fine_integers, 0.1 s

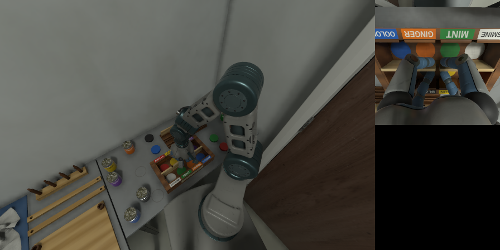R 355 53 52, 1 0 -100, 44 90 0, 27, tips 0 -23 158, 23 0 158, 0 23 158, -23 0 158. Base. Camera 13 139 760, 61 -20 -77, -31 -95 0
35496,5299,5204,7060,30548,25,2651,0,-2274,15763,2276,0,15767,0,2277,15771,-2304,0,15780,0,0,0

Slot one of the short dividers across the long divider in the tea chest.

35546,5286,5996,7127,30533,24,2698,0,-2266,15765,2292,0,15766,0,2293,15770,-2334,0,15794,10,0,3
